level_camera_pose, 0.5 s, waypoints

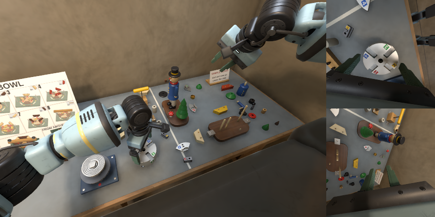R 198 251 467, -21 81 55, -71 -51 49, 33. L -77 507 285, 0 100 0, -29 0 -96, 110. Base. Head -20 45. Camera 571, 0 71 70, 100 0 0
R549563367479581555429449549033 L481627321500600500471500404110 B500500500 E500500

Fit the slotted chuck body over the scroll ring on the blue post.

L481636321500600500471500404110 E501500
